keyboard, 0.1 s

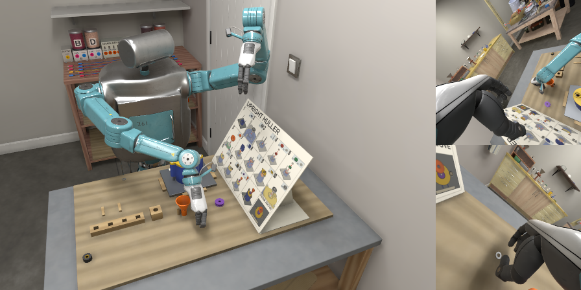R -50 840 784, 0 100 0, 21 0 -98, 13, tips 18 27 106, 17 67 108, 6 44 73. L 94 432 1020, 0 100 0, 14 0 99, 68, tips 15 -5 124, 23 -88 126, 7 -88 125. Base. Camera 881, 1 55 83, 100 -1 0

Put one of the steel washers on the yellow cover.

R> f2
